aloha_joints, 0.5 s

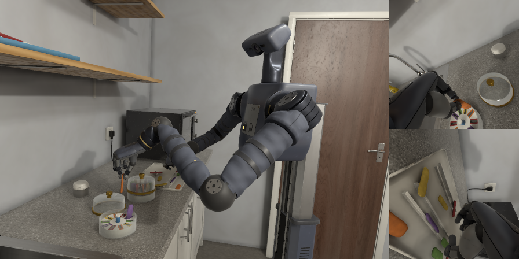R joints 5 60 -42 128 -6 -107 56, 355 -412 59, -21 -62 -76, 93 -36 4, 15, tips 17 26 106, 17 68 108, 6 44 74, -10 40 66, -21 39 60. L joints 46 14 -50 103 12 -90 53, 581 14 173, 13 -8 -99, -99 2 -13, 0, tips 15 -38 125, 16 -53 126, 6 -44 65, -10 -42 58, -22 -41 53. Torso joints 840. Base. Camera 491 898 463, -17 -98 -13, -98 17 5
[0.802, 0.236, -0.877, 1.799, 0.214, -1.571, 0.929, 0.00, 0.015, -0.038, 0.125, 0.016, -0.053, 0.126, 0.006, -0.044, 0.065, -0.010, -0.042, 0.058, -0.022, -0.041, 0.053, 0.091, 1.041, -0.739, 2.241, -0.109, -1.864, 0.975, 0.16, 0.017, 0.026, 0.106, 0.017, 0.068, 0.108, 0.006, 0.044, 0.074, -0.010, 0.040, 0.066, -0.021, 0.039, 0.060, 0.840, 0.000, 0.000, 0.000]

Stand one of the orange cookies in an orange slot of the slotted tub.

[0.854, 0.135, -0.895, 1.617, 0.088, -1.767, 1.110, 0.00, 0.017, -0.047, 0.123, 0.018, -0.044, 0.123, 0.006, -0.044, 0.065, -0.010, -0.042, 0.058, -0.021, -0.041, 0.054, 0.091, 1.036, -0.751, 2.230, -0.124, -1.872, 0.968, 0.16, 0.017, 0.026, 0.106, 0.017, 0.068, 0.108, 0.007, 0.044, 0.074, -0.010, 0.039, 0.065, -0.021, 0.039, 0.060, 0.840, 0.000, 0.000, 0.000]
